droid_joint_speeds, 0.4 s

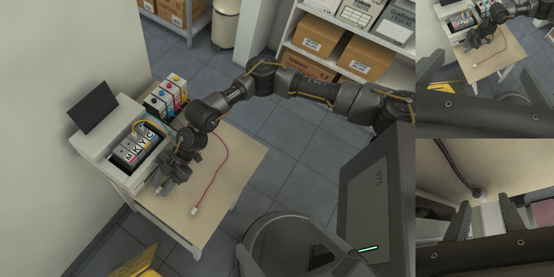R joints 74 22 -84 84 -43 -10 80, 643 -7 27, 34 60 -72, -87 49 1, 41. L joints 138 50 -59 137 -72 28 -31, 348 149 489, 53 -59 -61, -81 -57 -14, 110. Torso joints 659. Camera 446 241 902, 10 -47 -88, -96 -27 4

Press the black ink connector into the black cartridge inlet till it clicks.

[-0.03, -0.01, -0.01, -0.03, 0.03, 0.00, -0.04, 0.63, 0.00, 0.00, 0.00, 0.00, 0.00, 0.00, 0.00, 0.00, 0.000]
